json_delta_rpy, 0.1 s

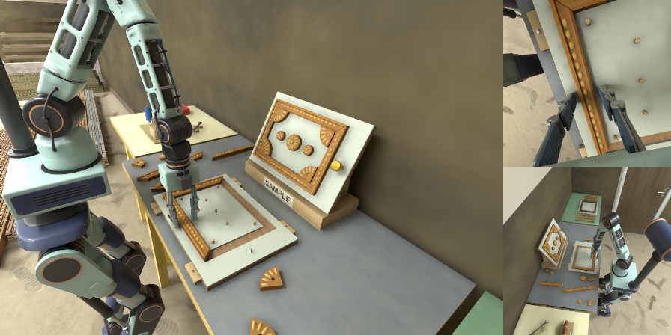R 266 -220 26, 0 -1 -100, 100 1 0, 47. Base. Camera 69 -837 558, 50 71 -49, 83 -56 4

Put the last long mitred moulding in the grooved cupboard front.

{"arm": {"position": {"x": -0.1, "y": 0.0, "z": 1.6}}}
